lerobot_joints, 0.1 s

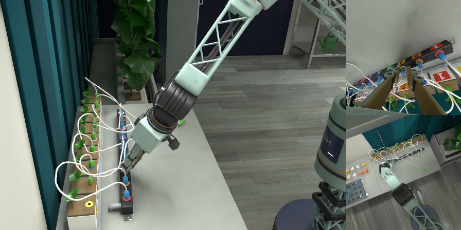R joints -17 52 91 -55 31 103, 983 138 887, 39 -32 -86, 64 77 0, 24. Torso joints 133. Base. Camera 1007 1041 1583, -16 -86 -49, -99 16 4
{"j1.pos": -16.8, "j2.pos": 51.9, "j3.pos": 91.0, "j4.pos": -55.0, "j5.pos": 31.1, "j6.pos": 103.3, "grip.pos": 14, "t1.pos": 132.7, "forward.pos": 0.0, "left.pos": 0.0, "turn_left.pos": 0.0}

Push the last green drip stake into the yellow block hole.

{"j1.pos": -17.2, "j2.pos": 50.7, "j3.pos": 91.8, "j4.pos": -54.4, "j5.pos": 31.5, "j6.pos": 103.1, "grip.pos": 14, "t1.pos": 132.7, "forward.pos": 0.0, "left.pos": 0.0, "turn_left.pos": 0.0}
